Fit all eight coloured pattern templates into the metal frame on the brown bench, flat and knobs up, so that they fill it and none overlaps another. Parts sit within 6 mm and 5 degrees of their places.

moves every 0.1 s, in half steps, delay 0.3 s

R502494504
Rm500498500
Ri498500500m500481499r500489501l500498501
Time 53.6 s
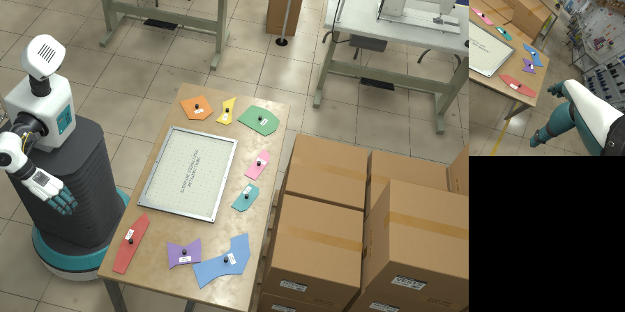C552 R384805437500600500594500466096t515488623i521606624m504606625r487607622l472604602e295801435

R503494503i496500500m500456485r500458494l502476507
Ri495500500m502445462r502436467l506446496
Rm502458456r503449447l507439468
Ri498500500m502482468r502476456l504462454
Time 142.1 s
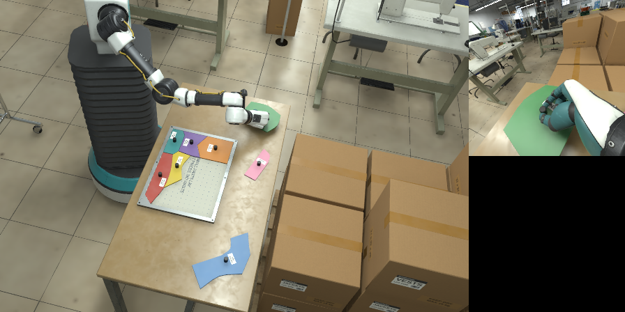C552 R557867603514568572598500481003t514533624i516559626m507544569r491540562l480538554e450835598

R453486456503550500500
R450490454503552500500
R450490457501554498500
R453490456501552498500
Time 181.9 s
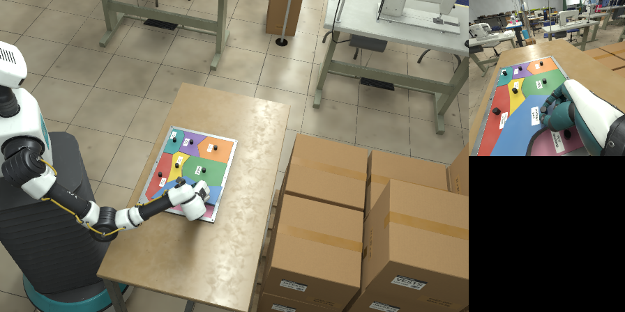C552 R482866494450575544569503572003t514532624i516558625m507544568r491540561l480538555e413848441

hold
hold
hold
hold
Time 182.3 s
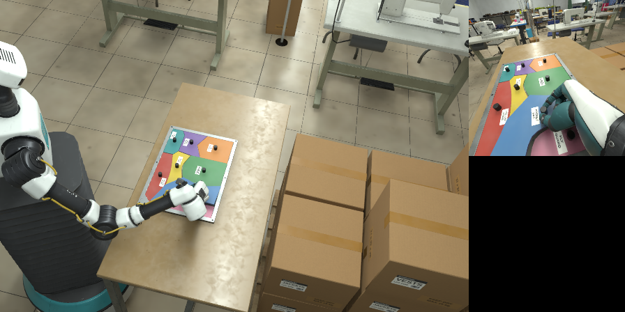C552 R481869494449575543567503574003t514532624i516558625m507544568r491540561l480538555e413849443

R500500503496494502500
R500504506495488503500
R499508504
R499510502499496502500
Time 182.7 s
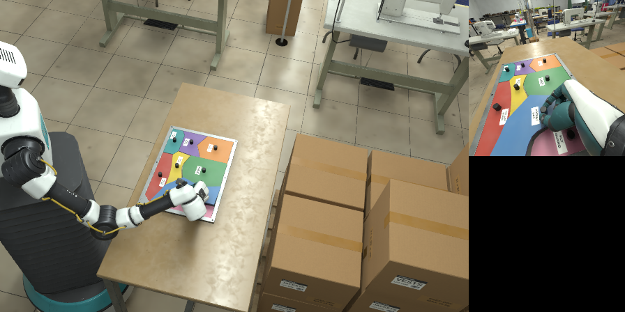C552 R481869494449575542567504574003t514532624i516558625m507544568r491540561l480538555e413849443

R497510500
R496506502
hold
R496498505
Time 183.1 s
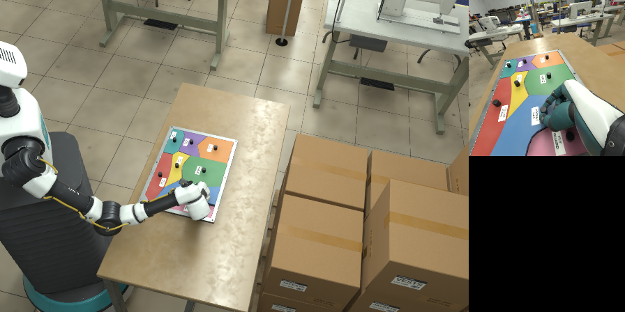C552 R481871495445575538563507578003t514532624i516558625m507544568r491540561l480538555e415847446

R493500508
R492500509
R495498506503500500500
R497500503506500500500
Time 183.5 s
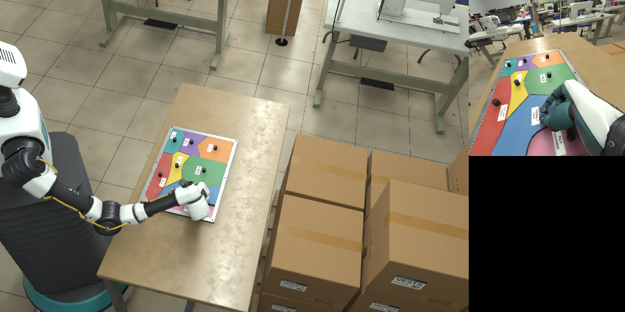C552 R481872495445575538563507578003t514532624i516558625m507544568r491540561l480538555e415847447

R497502500509500502500
R498502499509500502500
R498502499506500502500
hold
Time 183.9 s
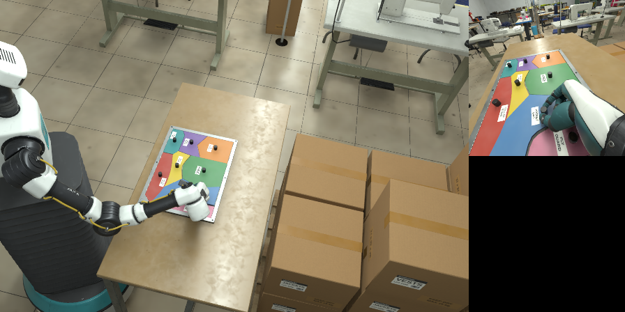C552 R481873496445573540563505578003t514532624i516558625m507544568r491540561l480538555e415847447

hold
hold
hold
Rt501506498i501494498l499500500
R497494503t499500500i500499500l500500501
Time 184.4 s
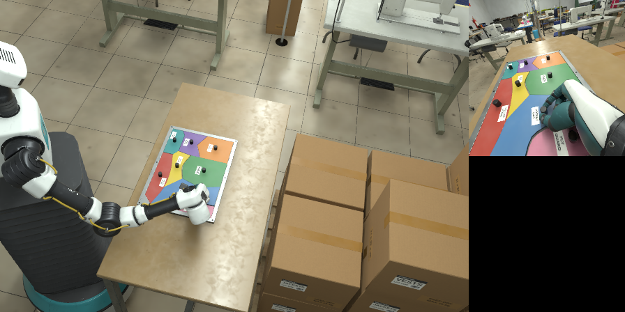C552 R481874495444571542563503578003t515532624i516558625m507544568r491540561l480538555e415847446

R497490503t500498500i500502500l501500500
R497484503t500496500i499504500l501500500
R497466500t501490500i499512500m500500502r500500501l500500501
R496450499t501478500i499524500m500499503r500500502l499501503
R489446498t501475500i500528500m500499503l500500503
R477448496m500500503r500500502l500501503
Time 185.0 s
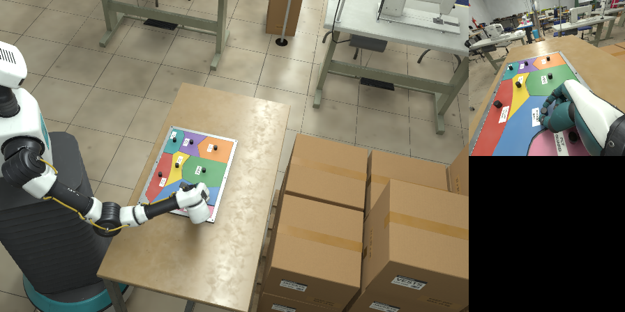C552 R481872496444571542563503578008t514529624i516561625m507544568r491540561l480538555e415847446

R460446489t500491500m500501503r500500502
R445442481i500502500
R429442478r499500502l500500501
R422444474
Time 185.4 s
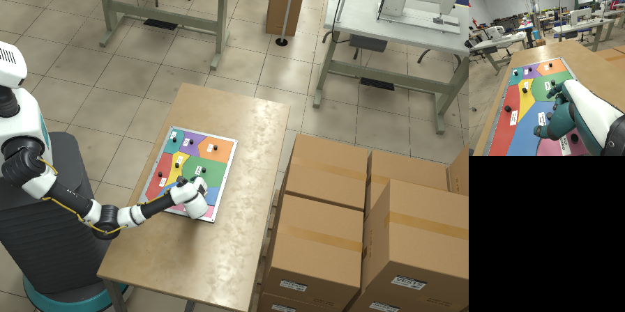C552 R478861495444571542563503578047t515504624i515590625m507543572r491540563l479538558e415847443

R417446473
R419450474
R426456478
R435464480
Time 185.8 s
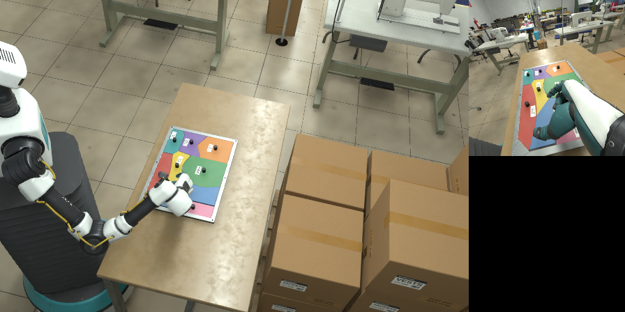C552 R463849489444572542563503578050t515502625i515590626m507544574r490540566l479539560e407849429

R451474486
R467482492
R486490498
R496494502
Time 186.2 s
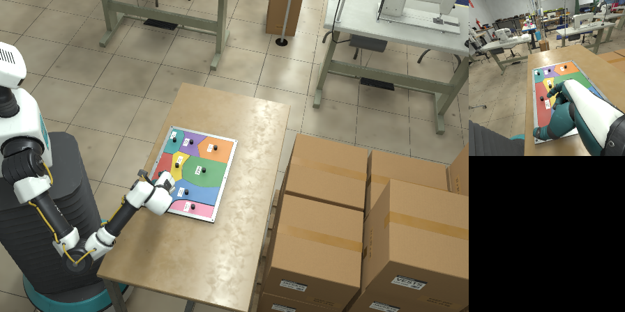C552 R448841484444572542563503578050t515502625i515590626m507544574r490540566l479539560e400843408

hold
hold
hold
hold
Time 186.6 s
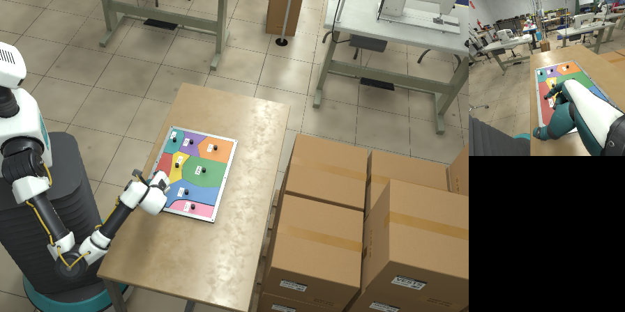C552 R445840483444571542563503578050t515502625i515590626m507544574r490540566l479539560e398839401

R499498502
R500500503
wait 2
R499496502
hold
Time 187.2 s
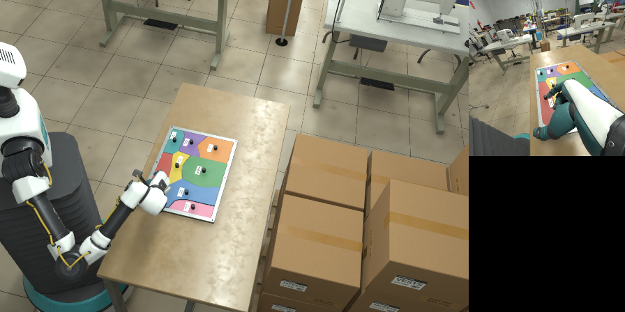C552 R446840483444571542563503578050t515502625i515590626m507544574r490540566l479539560e398839402

hold
hold
hold
hold
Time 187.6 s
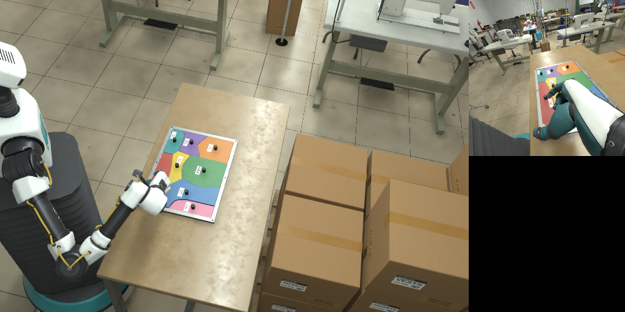C552 R446840483444571542563503578050t515502625i515590626m507544574r490540566l479539560e398839402

hold
hold
hold
hold
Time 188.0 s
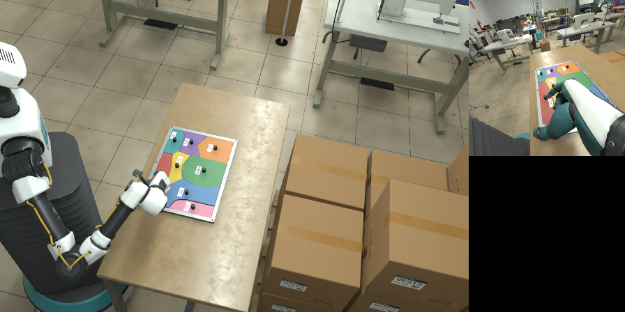C552 R446840483444571542563503578050t515502625i515590626m507544574r490540566l479539560e398839402

hold
hold
hold
hold
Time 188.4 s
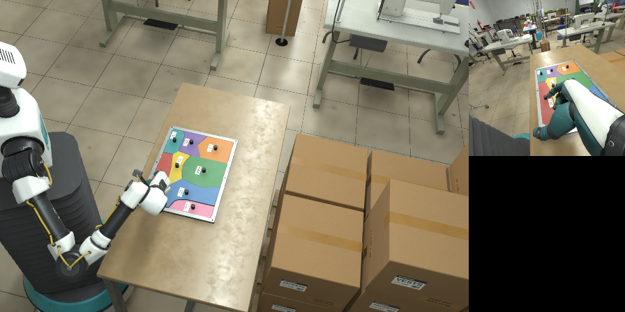C552 R446840483444571542563503578050t515502625i515590626m507544574r490540566l479539560e398839402

done
